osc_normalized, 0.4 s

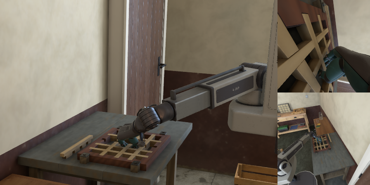R 501 462 20, 5 -60 -80, 100 7 1, 13, tips 15 32 122, 24 60 122, 7 60 123, -8 29 63, -17 31 56. Base. Camera -90 1948 614, 34 -91 -22, -93 -36 3

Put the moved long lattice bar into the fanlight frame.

[0.000, 0.000, 0.006, 0.000, 0.000, 0.000, 0.58, 0.000, -0.077, 0.012, 0.006, 0.045, 0.005, 0.006, 0.072, 0.011, 0.002, -0.001, 0.014, -0.006, 0.003, 0.001, 0.000, 0.000, 0.000]
